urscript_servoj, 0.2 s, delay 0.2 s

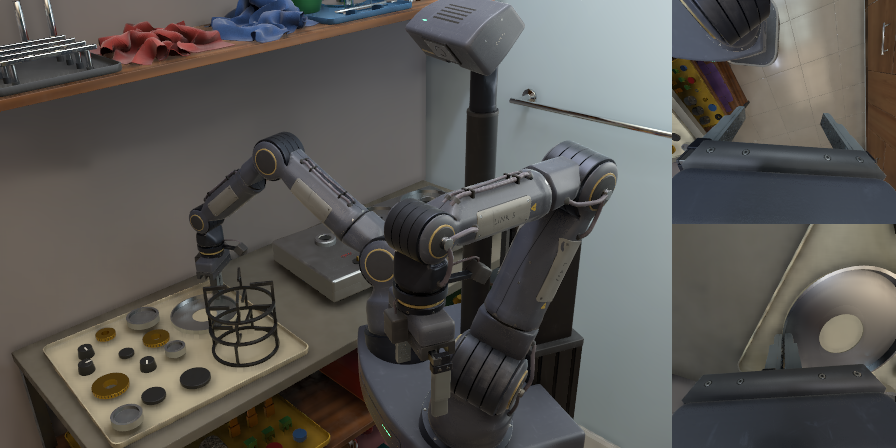R joints 42 43 -14 71 -4 51 -16, 391 -614 819, 0 0 -100, 55 84 0, 3. L joints 38 -31 21 108 -8 94 -20, 218 306 1169, 0 0 -100, 0 100 0, 110. Torso joints 509. Base. Camera 531 1015 1781, -25 -86 -44, -95 30 -5
servoj([0.7346, 0.7495, -0.2438, 1.2462, -0.0618, 0.8867, -0.2797]) # right
rq_move(248) # right
servoj([0.6604, -0.5333, 0.3733, 1.8892, -0.1448, 1.6408, -0.3429]) # left
rq_move(0) # left
set_torso([0.509])
set_base([0.000, 0.000, 0.0000])

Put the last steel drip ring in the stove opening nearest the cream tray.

servoj([0.7324, 0.7168, -0.2460, 1.2500, -0.0642, 0.9141, -0.2851]) # right
rq_move(255) # right
set_base([0.000, 0.000, 0.0001])
